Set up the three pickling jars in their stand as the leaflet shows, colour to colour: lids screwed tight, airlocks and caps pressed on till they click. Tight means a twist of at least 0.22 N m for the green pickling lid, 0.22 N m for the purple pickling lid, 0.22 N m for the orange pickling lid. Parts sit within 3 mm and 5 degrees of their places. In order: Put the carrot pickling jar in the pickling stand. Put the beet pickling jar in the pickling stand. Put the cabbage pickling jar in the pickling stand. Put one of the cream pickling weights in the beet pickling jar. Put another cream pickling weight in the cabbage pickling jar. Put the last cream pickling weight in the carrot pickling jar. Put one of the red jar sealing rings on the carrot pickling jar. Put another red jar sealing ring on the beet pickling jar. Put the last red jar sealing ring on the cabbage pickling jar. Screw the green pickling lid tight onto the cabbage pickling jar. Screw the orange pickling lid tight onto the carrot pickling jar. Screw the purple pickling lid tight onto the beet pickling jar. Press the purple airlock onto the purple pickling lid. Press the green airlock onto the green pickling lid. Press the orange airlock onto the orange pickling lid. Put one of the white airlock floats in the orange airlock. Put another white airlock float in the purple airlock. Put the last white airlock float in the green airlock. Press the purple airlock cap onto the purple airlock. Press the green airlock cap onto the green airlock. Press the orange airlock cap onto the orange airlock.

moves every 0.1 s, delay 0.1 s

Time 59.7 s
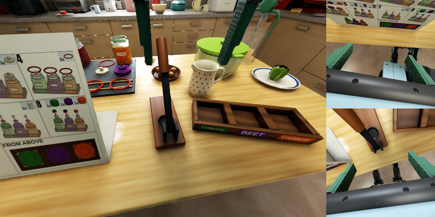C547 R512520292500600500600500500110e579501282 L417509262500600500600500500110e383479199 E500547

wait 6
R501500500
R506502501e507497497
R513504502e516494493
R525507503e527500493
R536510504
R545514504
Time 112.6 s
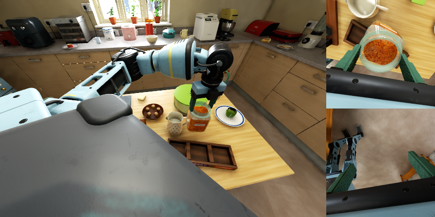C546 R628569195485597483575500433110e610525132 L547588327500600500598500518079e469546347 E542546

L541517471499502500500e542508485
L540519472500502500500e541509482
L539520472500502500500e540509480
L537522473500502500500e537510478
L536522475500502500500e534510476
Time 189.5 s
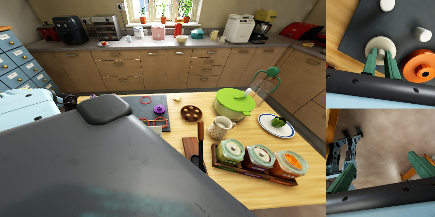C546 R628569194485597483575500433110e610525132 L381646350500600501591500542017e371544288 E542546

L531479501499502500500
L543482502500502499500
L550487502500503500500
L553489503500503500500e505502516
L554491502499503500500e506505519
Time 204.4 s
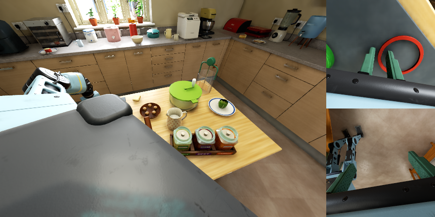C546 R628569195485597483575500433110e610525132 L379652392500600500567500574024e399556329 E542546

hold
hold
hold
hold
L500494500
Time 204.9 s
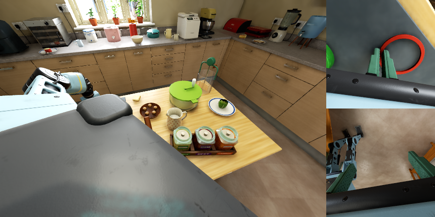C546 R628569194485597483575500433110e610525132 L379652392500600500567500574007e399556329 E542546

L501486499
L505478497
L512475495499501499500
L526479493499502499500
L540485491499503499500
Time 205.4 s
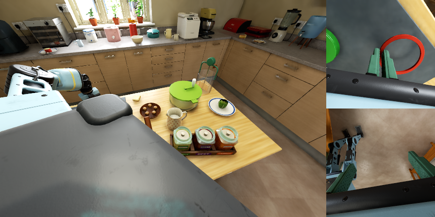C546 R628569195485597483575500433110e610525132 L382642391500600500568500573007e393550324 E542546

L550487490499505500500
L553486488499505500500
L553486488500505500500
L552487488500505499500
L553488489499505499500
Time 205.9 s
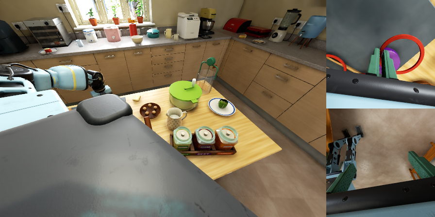C546 R628569195485597483575500433110e610525132 L409634385500600501574500567007e387546317 E542546

L553487489499505500500
L553487489499505500500
L553487488500505499500
L553487488500505499500
L553486489499505500500
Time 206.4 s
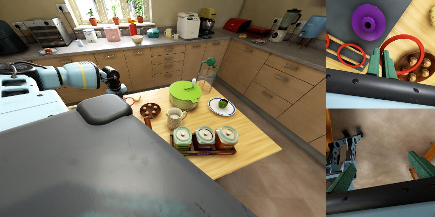C546 R628569194485597483575500433110e610525132 L438627378500600500580500560007e389546320 E542546

L552487489499505500500
L552487489500505500500
L553487488500506500500e524501521
L553487487500506500500e527499521
L553488486500505499500e528498520
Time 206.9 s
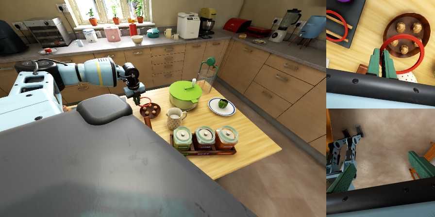C546 R628569195485597483575500433110e610525132 L466620372500600500586500552007e400548330 E542546

L552491483499505500500
L552491482499505500500
L552493480500505499500
L550495477500505500500
L549496475500505500500e539499515
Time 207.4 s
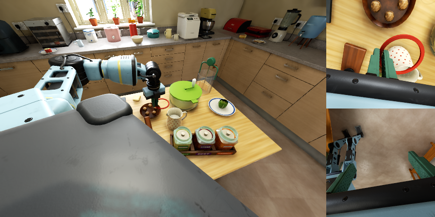C546 R628569195485597483575500433110e610525132 L494615362500600500590500543007e417548341 E542546

L549497474500505500500e541498513
L550498474500505499500e544499511
L549499474500505499500
L548500474500505500500
L548499474500505500500
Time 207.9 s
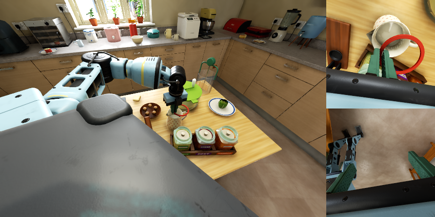C546 R628569195485597483575500433110e610525132 L521614347500600500594500535007e440548348 E542546

L549499474500505500500
L549500474500505500500
L549500474500505499500e551500493
L549500474500505499500e550499490
L548500475500505499500
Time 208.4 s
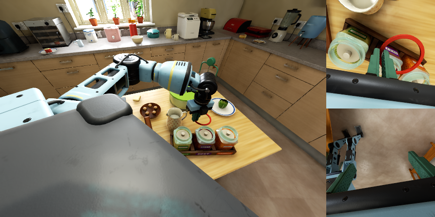C546 R628569195485597483575500433110e610525132 L547614332500600500597500526007e468550347 E542546

L547501474500505500500
L546500475500505499500
L539501479500504499500
L531501484500503499500
L521500489500502500500
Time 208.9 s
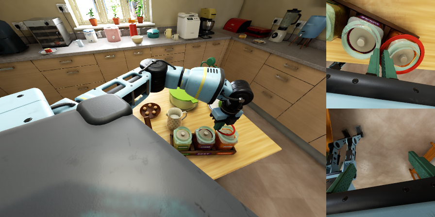C546 R628569195485597483575500433110e610525132 L571614319500600500598500518007e493551338 E542546

L512500493501502500500
L505500497
hold
L500500501
hold
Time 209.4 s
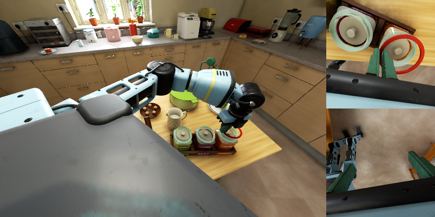C546 R628569195485597483575500433110e610525132 L576614317500600500599500515007e499551333 E542546

hold
hold
L500501500499500501500
L501501499499500502500
L501502499500500504500
L501504499500500505500
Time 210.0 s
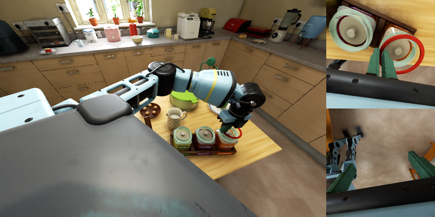C546 R628569195485597483575500433110e610525132 L576614316498600500599502515007e500551333 E542546

L501505499500500504500
L500506500
L499506500
L499506500
L499505500
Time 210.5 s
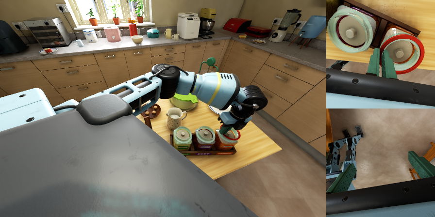C546 R628569195485597483575500433110e610525132 L576617316493600500599507516007e503552331 E542546

L500504500
L500503500
L500500500
hold
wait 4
L500500500500500500512
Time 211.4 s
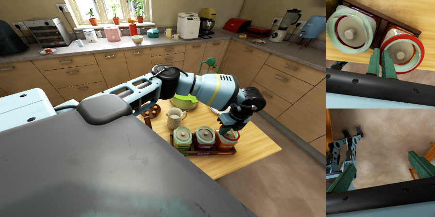C546 R628569195485597483575500433110e610525132 L576618316493600500599507516007e503553331 E542546

hold
hold
hold
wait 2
L500494500500500498500
L499488501500500496505
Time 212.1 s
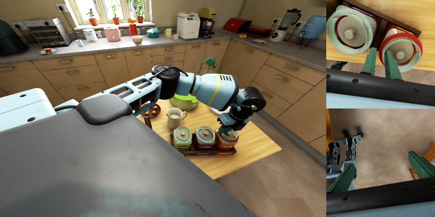C546 R628569195485597483575500433110e610525132 L576618316493600500599507516019e503553331 E542546

L492487505500500495500
L483491508500500496500
L470495514500499498500
L459498519
L453500521500498500500
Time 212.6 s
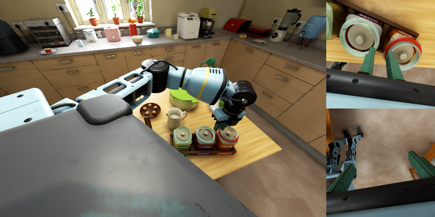C546 R628569195485597483575500433110e610525132 L568613320500600500599500516024e492550338 E542546

L451500522
L451500522
L452500521499498501500
L451500521
L451501522500498500500
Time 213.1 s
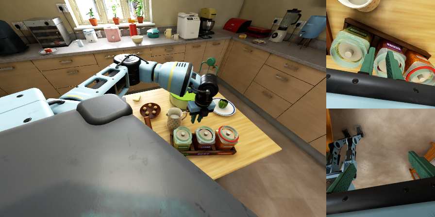C546 R628569195485597483575500433110e610525132 L542613332500600500598500519024e466550347 E542546

L451502522e449496501
L450502522500499501500e450496498
L451502522500498501500e451497495
L451504522
L452504522500499500500
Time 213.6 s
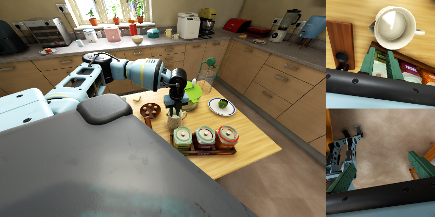C546 R628569195485597483575500433110e610525132 L516614344500600500598500522024e438549347 E542546

L451506522500498500500
L452509522
L452511521500499500500
L452512521500498500500
L453513521
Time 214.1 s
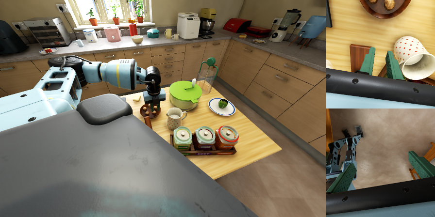C546 R628569195485597483575500433110e610525132 L490618357500600500597500524024e414549339 E542546

L452515520500498501500
L452516518
L451517513500498500500
L450517507
L450518498500498500500
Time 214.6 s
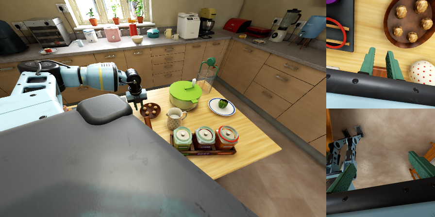C546 R628569195485597483575500433110e610525132 L464627367500600500596500527024e398549329 E542546

L452518490
L454518483501498500500e474496473
L456517477501498500500
L460516472500498500500
L462516470
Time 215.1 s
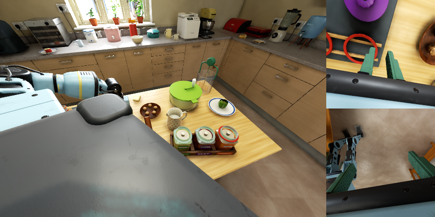C546 R628569195485597483575500433110e610525132 L438636361501600500595499531024e385546315 E542546

L470513474500499501500
L477510479e489494481
L484507485500499500500e492498485
L490504491
hold
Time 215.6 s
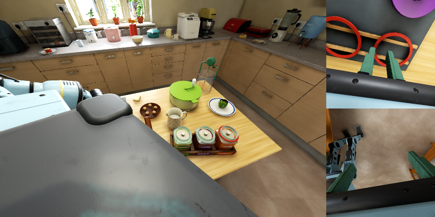C546 R628569195485597483575500433110e610525132 L423643348500600500595500532024e377543303 E542546

hold
L500500500
hold
hold
L499503499
L499507499
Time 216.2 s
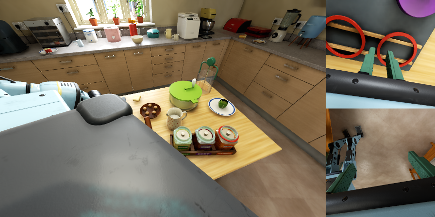C546 R628569195485597483575500433110e610525132 L422643347500600500595500533024e377542302 E542546

L498512499
L498514499
L498511499
L500507500
hold
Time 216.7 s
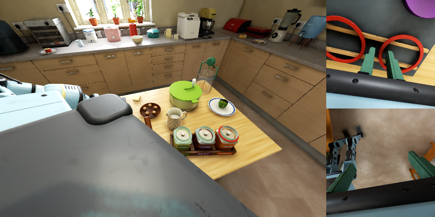C546 R628569195485597483575500433110e610525132 L421649346500600500595500533024e378543304 E542546

L500501500
hold
L499500500500500500476
L500500500
hold
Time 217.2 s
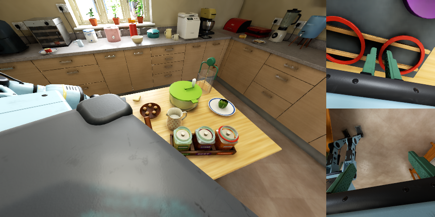C546 R628569195485597483575500433110e610525132 L421650346500600500595500532011e379543305 E542546

hold
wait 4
L500494500
L501487500
L507481501
L516478504500501500500
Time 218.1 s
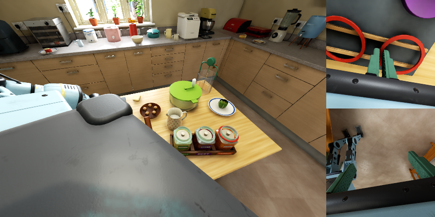C546 R628569195485597483575500433110e610525132 L421647346500600500595500533007e378542303 E542546

L529478508500502500500e504504508
L541479511500502500500e509509517
L547479512499503500500
L548479511499503500500
L548478512500503500500
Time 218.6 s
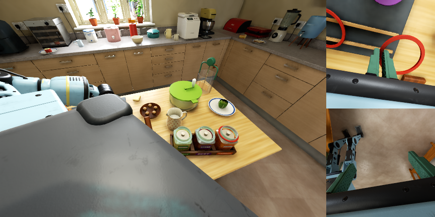C546 R628569195485597483575500433110e610525132 L438635351500600500596500529007e381544309 E542546

L547479511500503500500
L547479512500503500500
L548479512500503499500
L548479512500503499500
L548480512500503500500
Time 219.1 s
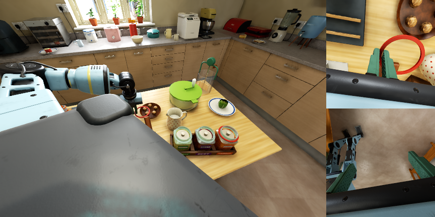C546 R628569195485597483575500433110e610525132 L464623357500600500597500524007e394548326 E542546

L547483512500503500500
L545487510500503500500e537498524
L544492502500502500500
L545495492500503500500
L544498479500503500500
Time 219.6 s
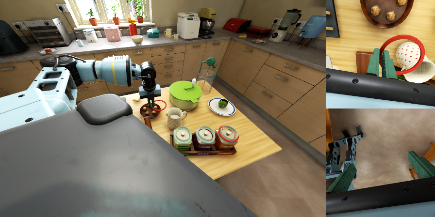C546 R628569195485597483575500433110e610525132 L489615361500600500598500519007e414548339 E542546

L543498471500503500500
L542498468500503499500
L542499466500503499500e538500510
L542500466500503500500
L542500466500503500500
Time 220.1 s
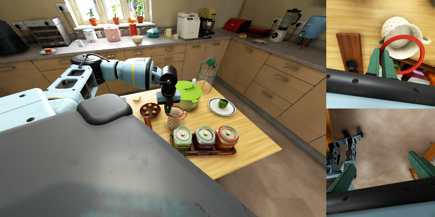C546 R628569195485597483575500433110e610525132 L512614346500600500599500513007e434549346 E542546

L542500467500503500500
L541500467500503500500
L540500467500503500500
L538501469500503499500e544500495
L533501473500502499500
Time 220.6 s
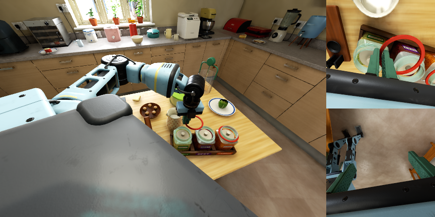C546 R628569195485597483575500433110e610525132 L534614328499600500600500508007e459551348 E542546

L526500479
L517501486500501500500
L511500492
L505499497
L501500499
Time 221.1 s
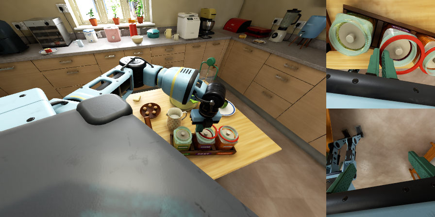C546 R628569195485597483575500433110e610525132 L547614317500600500600500505007e474552345 E542546

hold
hold
L500500500499500501500
L500502500499500503500
L500503501500500505500
L500505501500500505500
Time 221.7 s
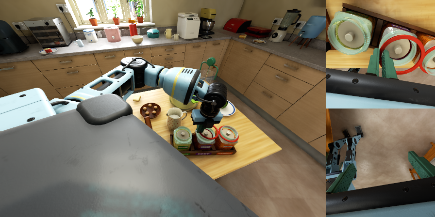C546 R628569195485597483575500433110e610525132 L547614317498600499600502505007e475552345 E542546

L500505500500500504500
L499506500
L499505500
L499505500
L499505500
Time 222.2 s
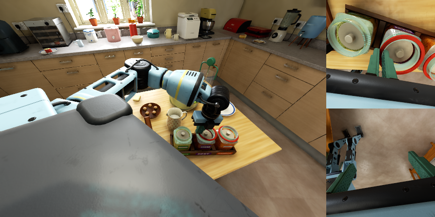C546 R628569195485597483575500433110e610525132 L547617317492600500600508505007e478553344 E542546

L499504500
hold
L500500500
hold
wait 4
L500500500500500500512
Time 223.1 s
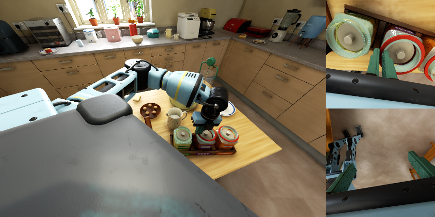C546 R628569195485597483575500433110e610525132 L547618317493600500600508505007e477553344 E542546

hold
hold
hold
hold
hold
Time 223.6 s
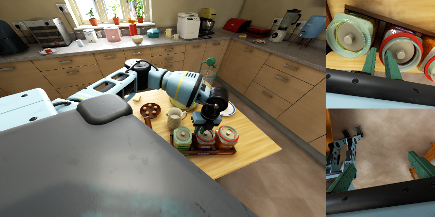C546 R628569195485597483575500433110e610525132 L547618317492600500600508505019e477553344 E542546

L500495500500500498500
L500489501500500495505
L494487504500500495500
L486489508500501496500
L474494514500501497500
